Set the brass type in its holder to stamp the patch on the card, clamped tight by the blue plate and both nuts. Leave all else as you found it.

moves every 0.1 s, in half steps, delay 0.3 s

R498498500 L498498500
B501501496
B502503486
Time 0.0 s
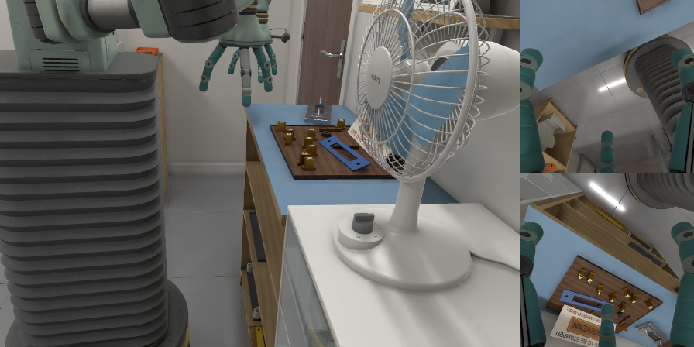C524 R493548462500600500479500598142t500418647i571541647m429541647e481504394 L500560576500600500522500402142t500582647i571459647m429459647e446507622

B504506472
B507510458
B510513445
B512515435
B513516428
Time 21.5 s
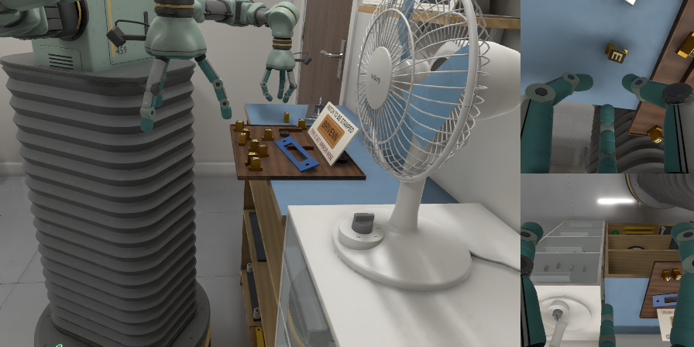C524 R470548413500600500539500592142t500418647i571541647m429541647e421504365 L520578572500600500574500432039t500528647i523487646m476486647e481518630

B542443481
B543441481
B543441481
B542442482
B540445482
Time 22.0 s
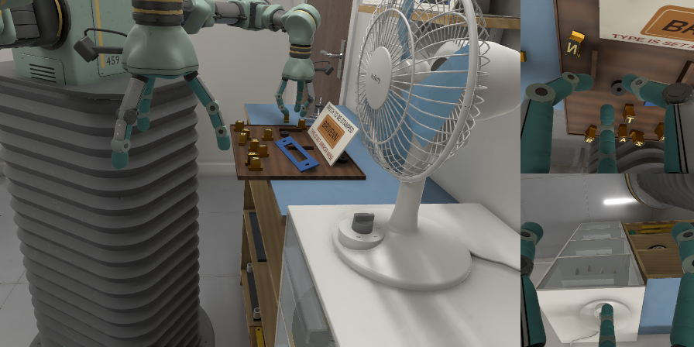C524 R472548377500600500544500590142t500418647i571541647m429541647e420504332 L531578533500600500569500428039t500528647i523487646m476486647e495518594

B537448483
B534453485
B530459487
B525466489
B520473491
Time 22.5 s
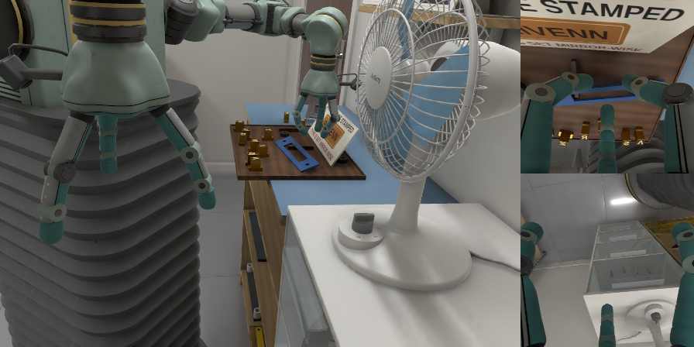C524 R471548337500600500550500587142t500418647i571541647m429541647e417504296 L540578489500600500565500424039t500528647i523487646m476486647e508517553

B514481494
B508490497
hold
hold
hold
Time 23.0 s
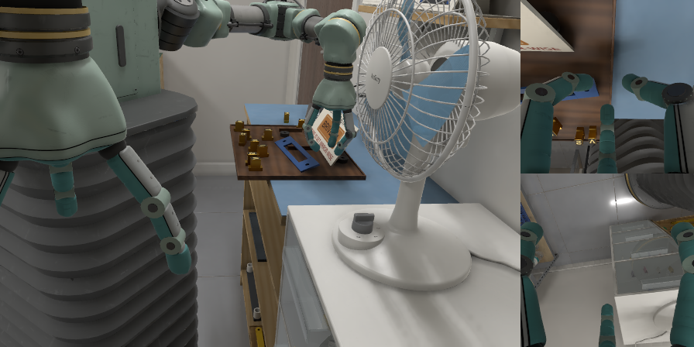C524 R469548315500600500553500585142t500418647i571541647m429541647e413504276 L544577464500600501562500421039t500528647i523487646m476486647e514517529

hold
hold
hold
hold
hold
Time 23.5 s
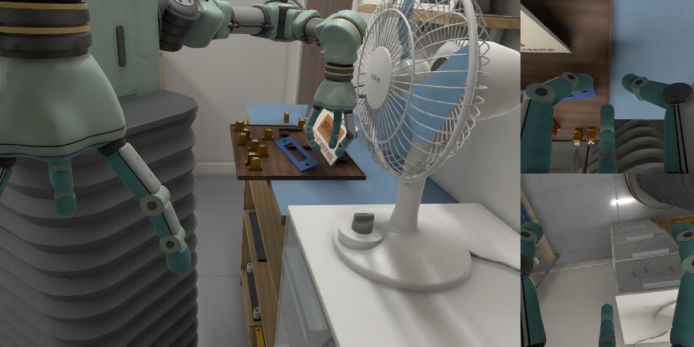C524 R469548315500600500553500585142t500418647i571541647m429541647e413504275 L544578464500600500562500421039t500528647i523487646m476486647e515518528

hold
L502500500499500510500t500502500i502498500m498499500
L509500497497500522500
L517504494495500536500
L521506493493502545500
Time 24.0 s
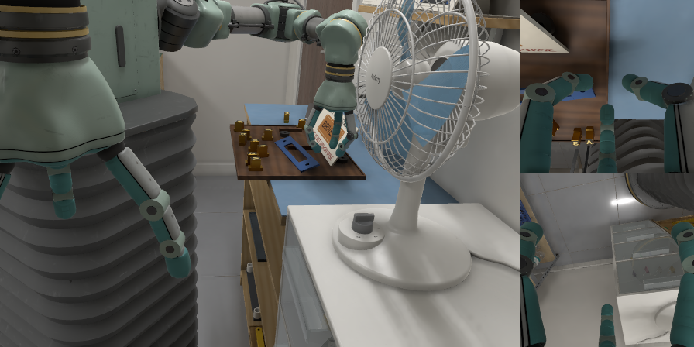C524 R470548315500600500553500585142t500418647i571541647m429541647e414504275 L545578464500600500562500421039t500528647i523487646m476486647e515518528

L524508491492502553500
L524508491492502555500
L529510492491502557500
L537516497492502553500
L557530509494500540500
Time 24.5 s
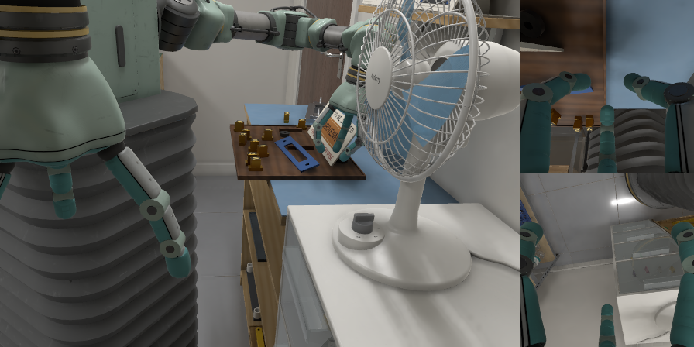C524 R470548315500600500553500585142t500418647i571541647m429541647e414504275 L548579463475597497560513421043t500530647i525485646m474485647e521523522

L573542525496500524500
L558536547
L531522563
L503506573
L491500575
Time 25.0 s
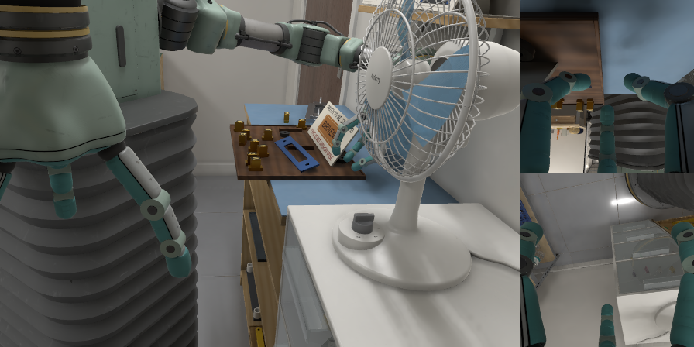C524 R470548315500600500553500585142t500418647i571541647m429541647e413504275 L557584463443581492552528419043t500530647i525485646m474485647e532529507

L487498575
L487498573
L489498561
L491496547
L494496527
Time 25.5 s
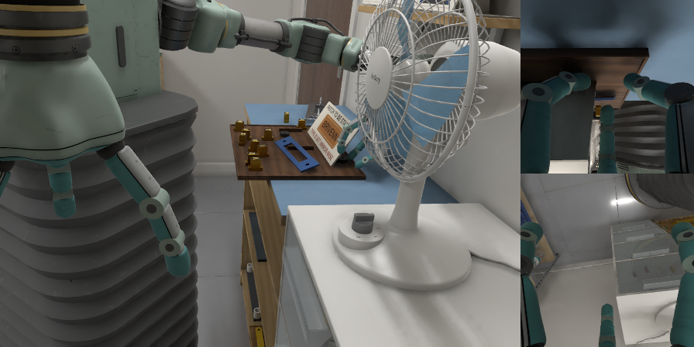C524 R469548315500600500553500585142t500418647i571541647m429541647e413504275 L560587478442581492551529419043t500530647i525485646m474485647e530527510

hold
hold
hold
L486504496502500500500
L479512495
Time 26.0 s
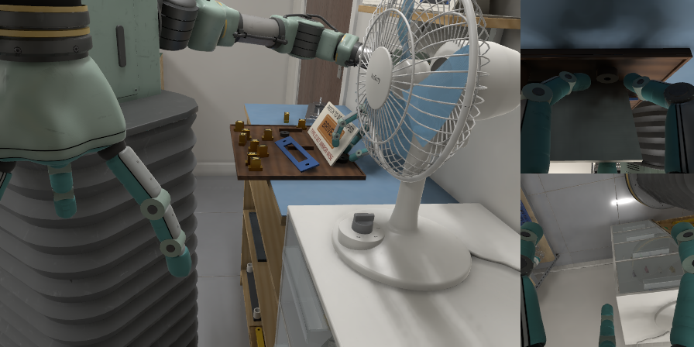C524 R470548315500600500553500585142t500418647i571541647m429541647e413504275 L559587487442581492551529419043t500530647i525485646m474485647e528525514

L474518496
L478518497
L486512498
hold
hold
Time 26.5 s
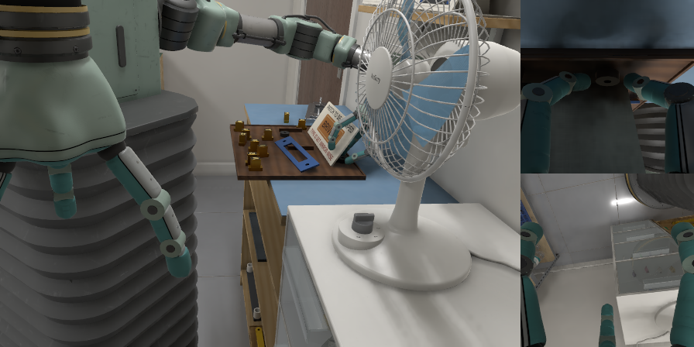C524 R470548315500600500553500585142t500418647i571541647m429541647e413504275 L556589487442581493551530419043t500530647i525485646m474485647e526526516

hold
Lt500492500i493505500m498499500
Lt500488500
Lm498499500
Lt500493500i495503500
Lt500494499i493506499
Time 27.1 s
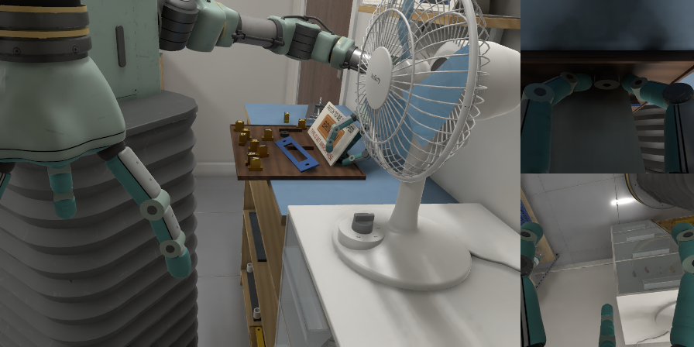C524 R470548315500600500553500585142t500418647i571541647m429541647e413504275 L555591486442581492551529419038t500525646i523487646m474485647e526526516

Lt500495499i491509498
Li489512496
Li488515494
Li490516493
hold
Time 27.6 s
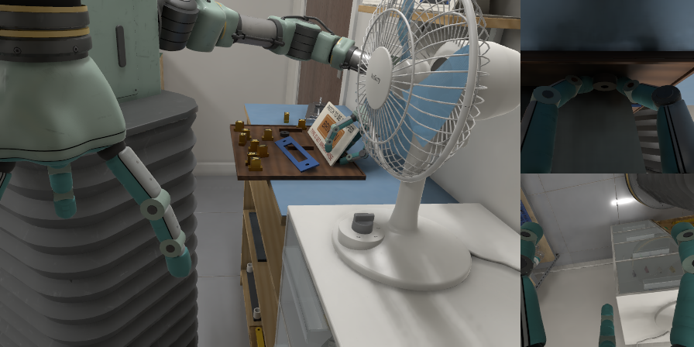C524 R470548315500600500553500585142t500418647i571541647m429541647e413504275 L555591487442581493551530419035t500520648i519486648m472484647e526526516

hold
L505488497
L513478492
L519474470
L518478448
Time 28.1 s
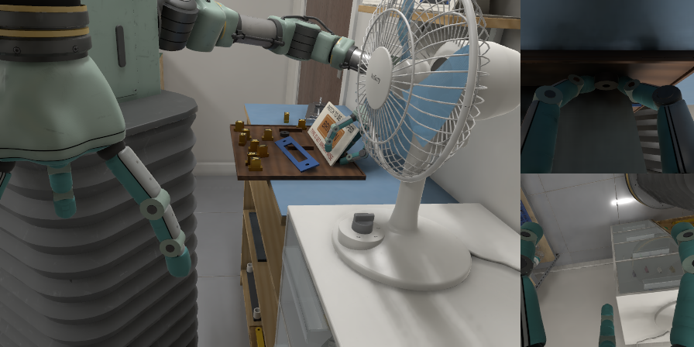C524 R470548315500600500553500585142t500418647i571541647m429541647e414504275 L555591487442581493551530419034t500521648i519488648m472484647e526526516

L515486429
L513492423
L510494421
L499492423
L457484433
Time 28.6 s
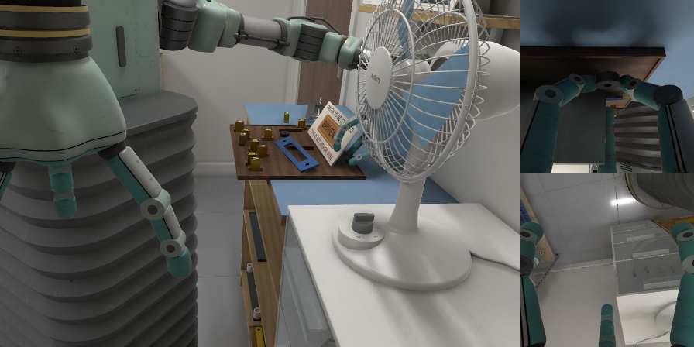C524 R470548315500600500553500585142t500418647i571541647m429541647e413504275 L559587478442581493551530419035t500523649i519490648m472484647e529526511

L413474447
L374466465
L356462478
L351460498500496500500
L357462521500492500500
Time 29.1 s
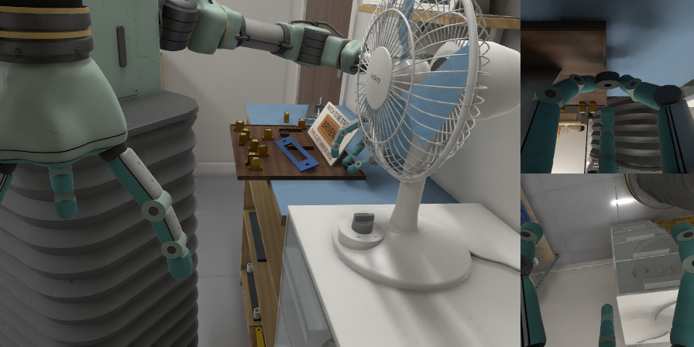C524 R470548315500600500553500585142t500418647i571541647m429541647e413504275 L553585463442581493551530419035t500523649i519490648m472484647e531529508

L389470568500484500500
L421478610498476500500
L450484642498472498500
L461486654500470498500
L467488655500470498500
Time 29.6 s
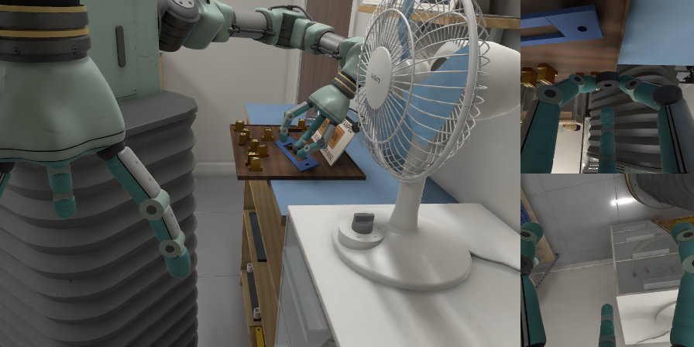C524 R470548315500600500553500585142t500418647i571541647m429541647e413504275 L524578468443582490555530422035t500523649i519490648m472484647e517521526

L467488655500470500500
L469490653500472500500
L469490655500472500500
L467490655500472500500e446462508
L467490653500472502500e459478506
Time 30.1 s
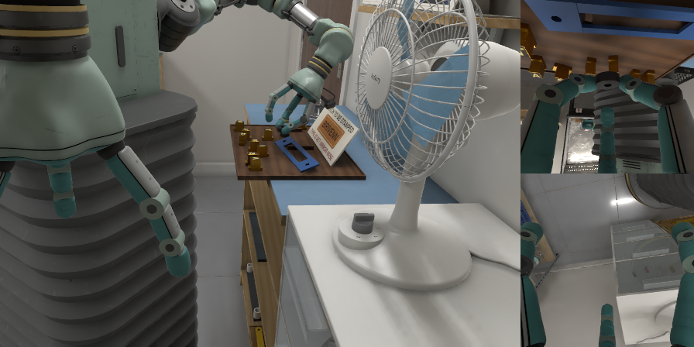C524 R470548315500600500553500585142t500418647i571541647m429541647e414504275 L517576500447582477572528436035t500523649i519490648m472484647e493496539

L462500648500474502500
L459516637500478502500
L459538609
L464556576
L476564539502500500500
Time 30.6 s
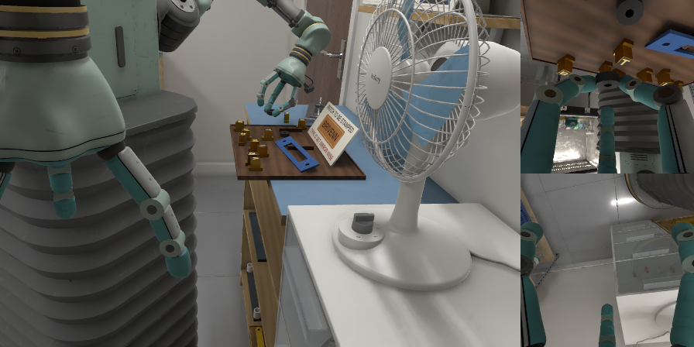C524 R470548315500600500553500585142t500418647i571541647m429541647e414504275 L510575532452581466583529452035t500523649i519490648m472484647e482487541

L485558516
L493544503
L496530499
hold
hold
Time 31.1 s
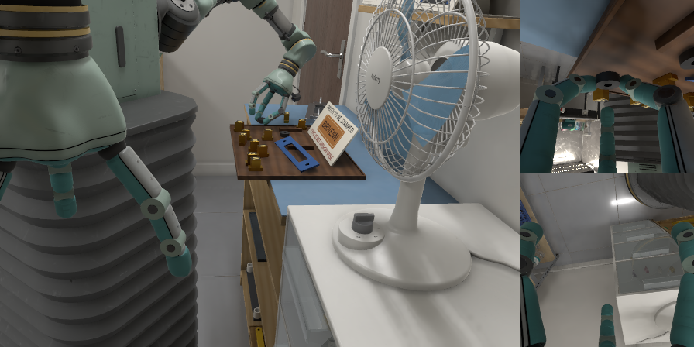C524 R470548315500600500553500585142t500418647i571541647m429541647e414504275 L505587545453581464585529456035t500523649i519490648m472484647e484493542

L498498500
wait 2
Lt500514499i509495500
Lt500510497i508495499
Lt500509496i507495498
Lt500512497i507495500
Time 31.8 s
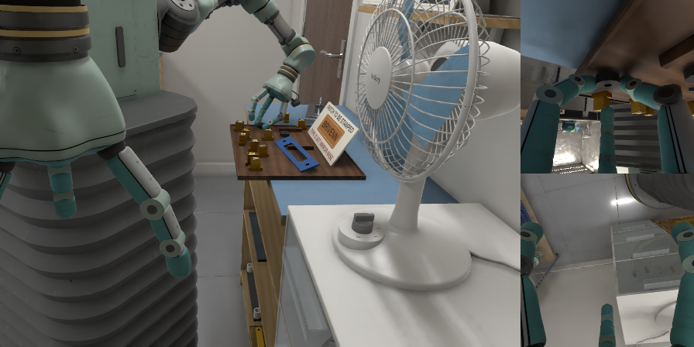C524 R470548315500600500553500585142t500418647i571541647m429541647e414504275 L505590545453581465585529456035t500523649i519490648m472484647e485496542

Lt500506501
Lt500501502i506496503
Lt500495504i504498503
Lt500492504i503500503
Lt500491504i503501503
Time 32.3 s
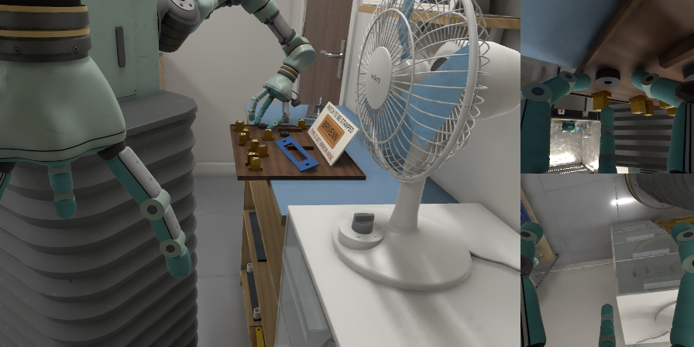C524 R470548315500600500553500585142t500418647i571541647m429541647e414504275 L505590545453581465585529456051t500539645i526485646m472484647e485496542

Li503502503
Lt500499500i504502502
Lt500507497i506502500
hold
L500498500t500496496i497501497m505503500
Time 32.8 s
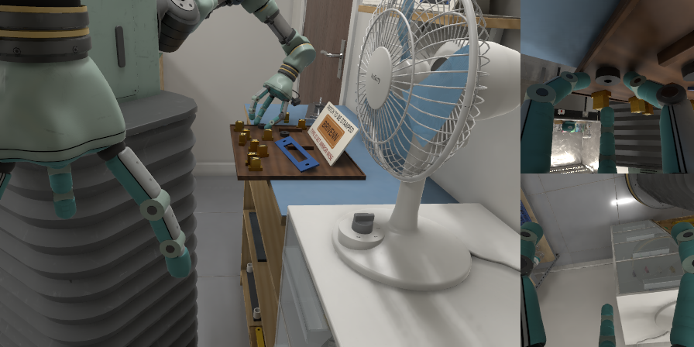C524 R470548315500600500553500585142t500418647i571541647m429541647e414504275 L505589545454581465585529456044t500529651i525485649m472484647e485495542

L509482507t500501498i505497498m498499500
L523460511502498500500t500510499i514491498m490494500
L540442492512484502500t500521500i520488500m482489500e499478496
L552438463527468506500t500519500i518490500m483490500
L554454437543446510500i511494500e504454486
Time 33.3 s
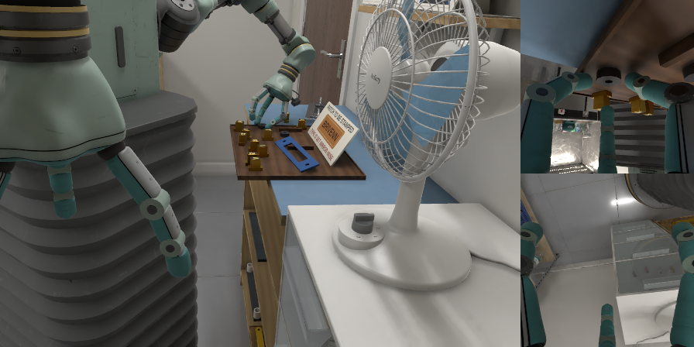C524 R470548315500600500553500585142t500418647i571541647m429541647e414504275 L505589546453581465585530456043t500530647i525486647m474485647e485495542

L549474428555430512500e520440475
L547490426559418511500e536430463
L548496422562410507500e552424449
L548496420560404505500e567418433
L546496420558402503500e574422422
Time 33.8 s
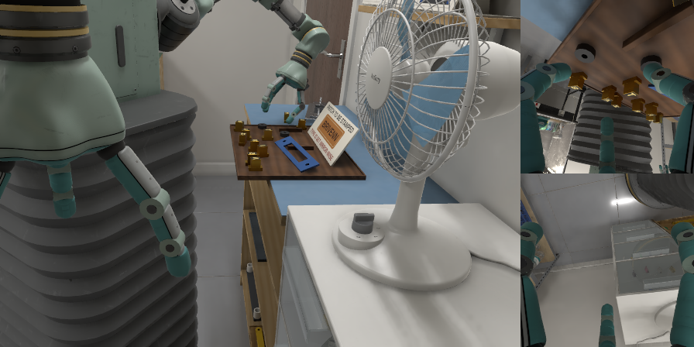C524 R470548315500600500553500585142t500418647i571541647m429541647e413504275 L515580540457585470590539480089t500553647i546474647m455474647e486487540

L546496422557402498500e573432420
L546500424551408496500
L545506426544416492500
L538512437531436493500
L529516454519460495500
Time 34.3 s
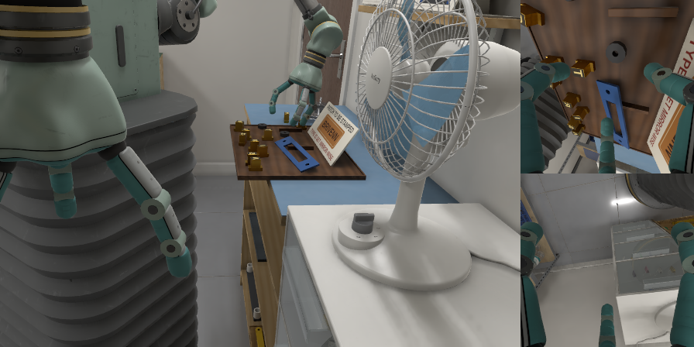C524 R470548315500600500553500585142t500418647i571541647m429541647e414504275 L527579523469594487571532563091t500553647i546473647m454474647e499471526

L516512472509480497500
hold
hold
hold
hold
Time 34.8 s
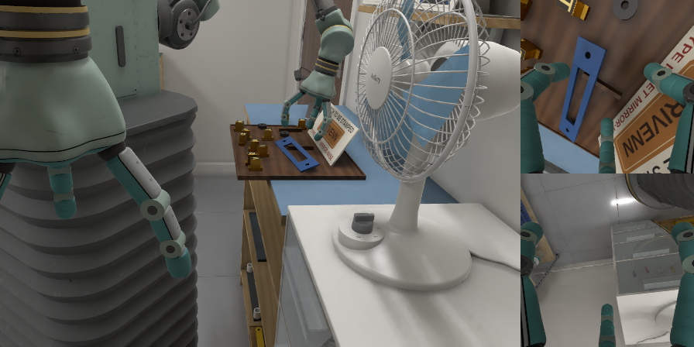C524 R470548315500600500553500585142t500418647i571541647m429541647e414504275 L535582510476597497538512592091t500553647i546473647m454474647e510467515

L498500500
L500514500
L502530498500502500500
L502540498
L504538499
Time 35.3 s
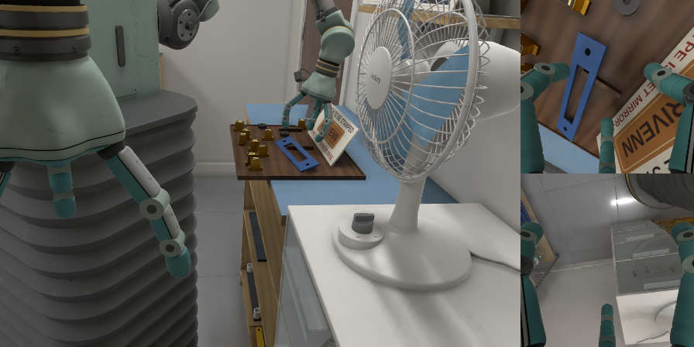C524 R470548315500600500553500585142t500418647i571541647m429541647e414504275 L535583510476597497537512592091t500553647i547473647m454474647e510467515

L506526501
L512514502
L520504503
L528498504m499500500
L539498508
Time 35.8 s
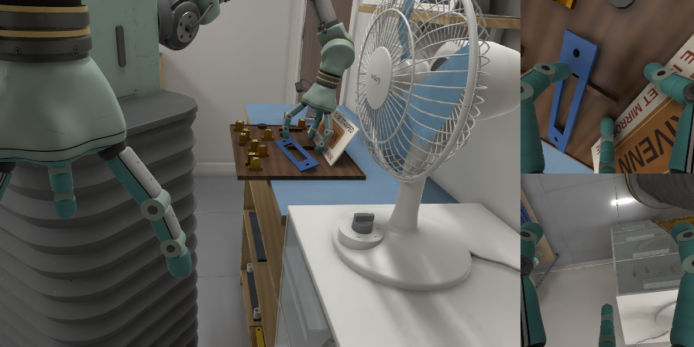C524 R470548315500600500553500585142t500418647i571541647m429541647e414504275 L536590510476597497537512592091t500553647i547473647m454474647e514473516

L555498508t500503500m497502500
L561498511m496502500
L563498511t500505500m495503500
L561498513m494503500
L559498513500500498500t500506499m494504499
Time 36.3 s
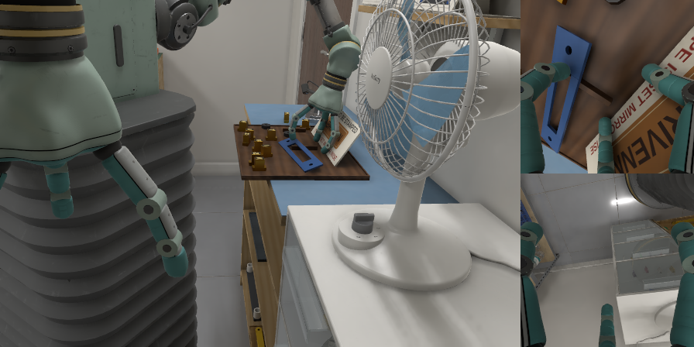C524 R469548314500600500553500585142t500418647i571541647m429541647e414504275 L542591511475597497537512592088t500551647i547473647m457471647e516477516

L559498511m493504499
L559498511
L559498511t500506500m493503500
L559498511500498498500m492502500
L559498511
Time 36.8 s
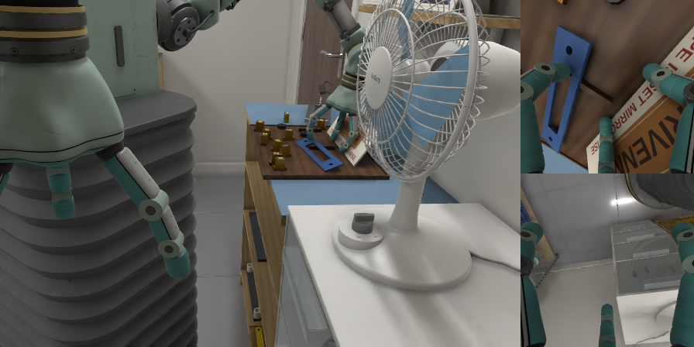C524 R469548314500600500553500585142t500418647i571541647m429541647e414504275 L554591513475597497537512592089t500552646i547473647m456473646e520483515

L555498510
L545498509m492501499
L500498500500500500500
hold
Lt500504501
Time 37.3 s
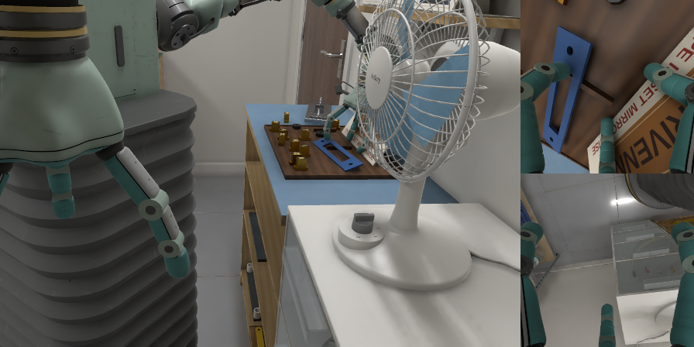C524 R469548314500600500553500585142t500418647i571541647m429541647e414504275 L565591515476597497537512592091t500554646i546473647m454474647e525489513

Lt500503501
Lm494500500
Lt500503500m496500500
Lt500497500i495503500m505502500e497512510
Lt500493500i490506500m510505500e486522524
Lt500490499i488507499m513506499e478536537
L498498502i494503499m507504499e476542541
Lt500499500i501499500m500499500e474546541
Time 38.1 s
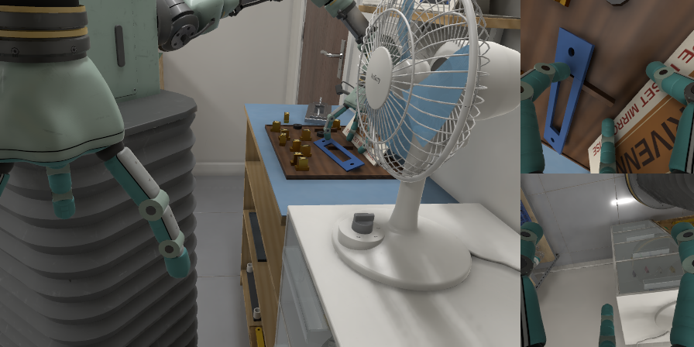C524 R469548314500600500553500585142t500418647i571541647m429541647e414504275 L565591514475597497537512592092t500555647i546474647m453474646e525489513

Lt500504501i507496501m492495501e474550539
Lt500507501i511494501m490494501e477556535
Lt500507500i508496500e479554529
Lt500507500i504498500m494497500e484556524
L498498500m495498500e485554520
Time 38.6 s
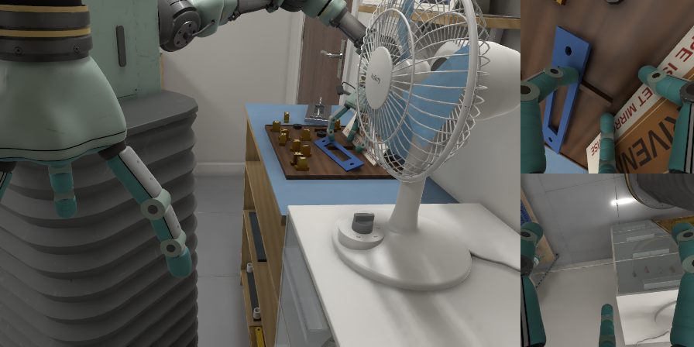C524 R470548315500600500553500585142t500418647i571541647m429541647e413504275 L566591515475597497537512592076t500548647i539477646m461477646e519498522

Lt500505500m495498500e487550516
L498498502m495499500
Lt500505499m494499500
Lt500506499
hold
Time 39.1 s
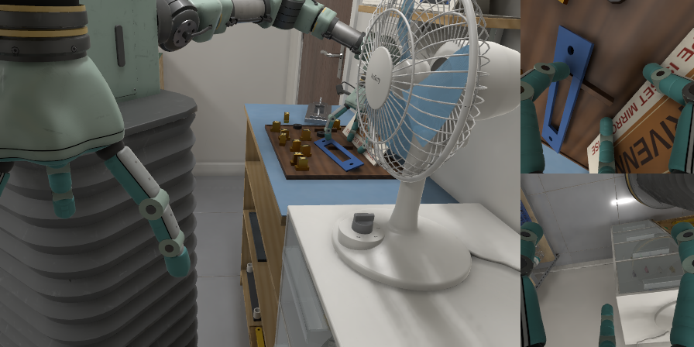C524 R469548315500600500553500585142t500418647i571541647m429541647e414504275 L565591514475597497536512592090t500552647i547473647m456473647e515510528

hold
L484488500m494500499
L470480498m494500499e459574528
L457472492501502494500e438604535
L446466494502502488500t500497500m502500500
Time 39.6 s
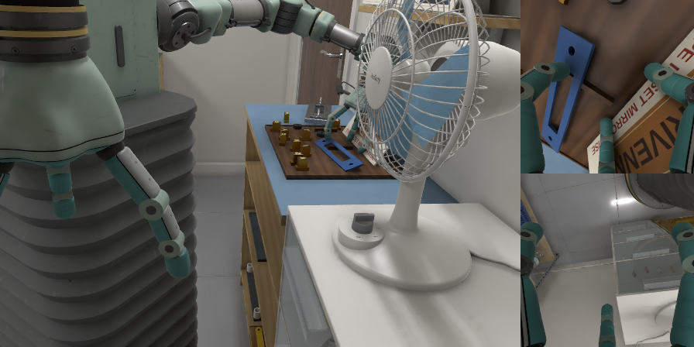C524 R469548315500600500553500585142t500418647i571541647m429541647e414504275 L565591514475597497536513592092t500554646i547473647m454472647e514512529

L434458494503500482500t500496501m504501501
L420444492503500478500
L406432490504498476500e403530538
L399424489503500478500m501500500
L402426490503500482500
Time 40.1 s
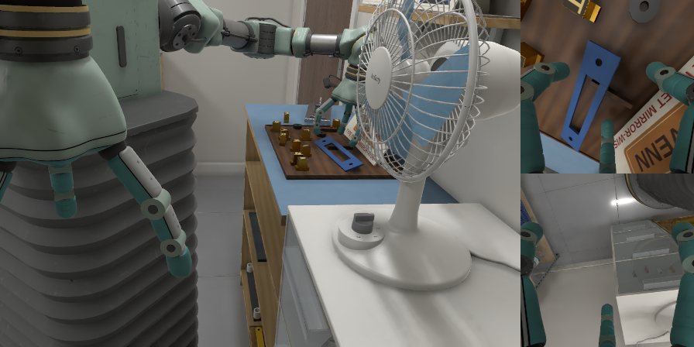C524 R470548315500600500553500585142t500418647i571541647m429541647e413504275 L556585513482598497538509592094t500555646i547473647m452473647e501530536

L415434489502500486500
L433450490502500488500
L453464493
L471476494501500496500
hold
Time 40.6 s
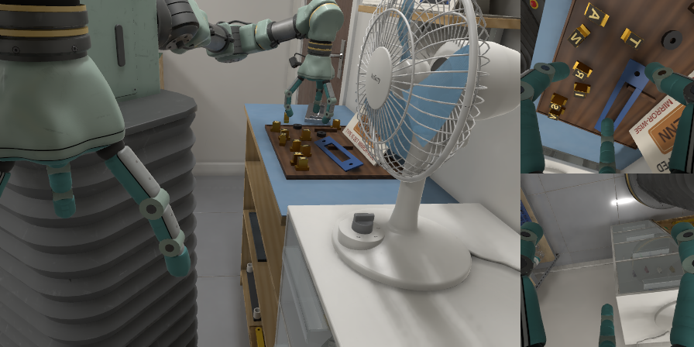C524 R469548315500600500553500585142t500418647i571541647m429541647e414504275 L536571511498600499538501592092t500554647i547473647m453473647e481535543

hold
L496498499
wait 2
B499502500
B495506500
B488513500
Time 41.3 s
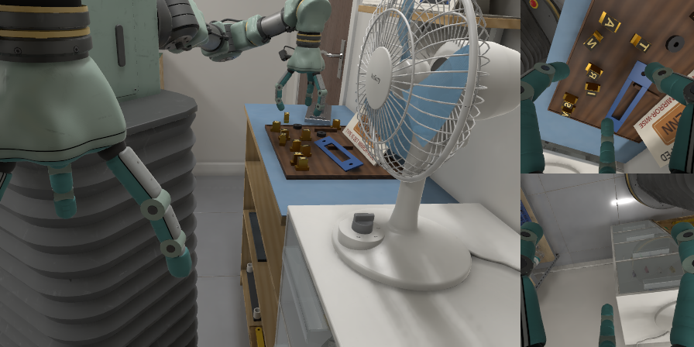C524 R470548315500600500553500585142t500418647i571541647m429541647e414504275 L532567510500600500538500593092t500554647i547473647m453473647e476535544

B481520499
B475528499
B470534499
B465540499
B461544498
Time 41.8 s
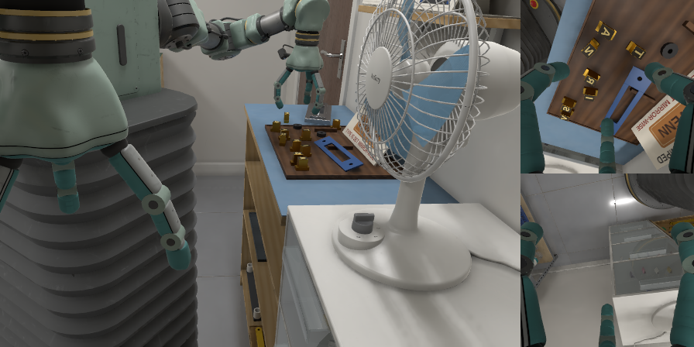C524 R469549319500600501553500585142t500418647i571541647m429541647e412504281 L531567515500600501538499592092t500554647i547473647m453473647e474535550

B457548498
B454551498
B452554498
B452555498
B451555499
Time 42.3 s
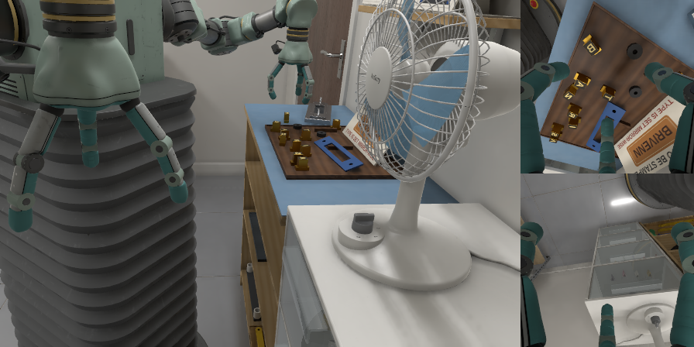C524 R464548344500600500554500584142t500418647i571541647m429541647e407504308 L527567539500600500539500592092t500554647i547473647m453473647e471535577

B451554499
B453553498
B456551498
B459547498
B462542499
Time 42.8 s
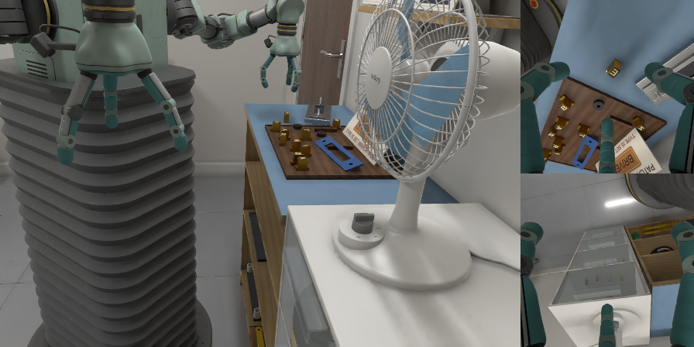C524 R457548384500600500554500584142t500418647i571541647m429541647e400504345 L521567579500600500539500592092t500554647i547473647m453473647e466535614

B467537499
B472531499
B478525499
B484518499
B490511500
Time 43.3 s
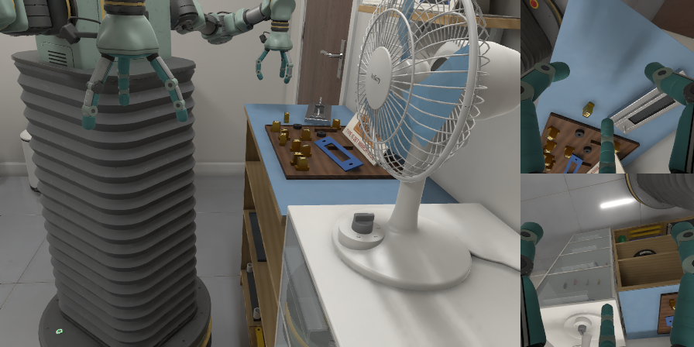C524 R452548415500600500555500584142t500418647i571541647m429541647e395504376 L517568610500600500540500592092t500554647i547473647m453473647e462534644

hold
hold
hold
hold
hold
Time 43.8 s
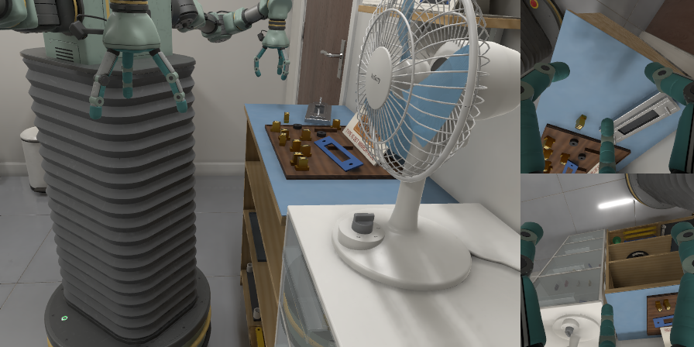C524 R450548426500600500555500584142t500418647i571541647m429541647e392504387 L515567621500600500540500592092t500554647i547473647m453473647e461534655

hold
L498498502
L499498496500502500500
L499500490498504500500
L498502488498508500500
